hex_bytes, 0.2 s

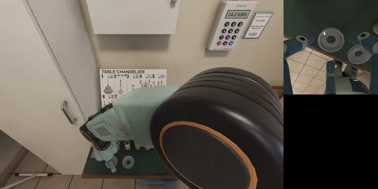R -145 584 219, 0 100 0, 100 0 0, 66, tips 0 -41 146, 35 21 146, -36 20 147. Base. Head 0 41. Camera 636, 0 66 75, 100 0 0

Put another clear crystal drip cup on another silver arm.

8017FF80E80080080087C800800800800800800800800800800800800800800
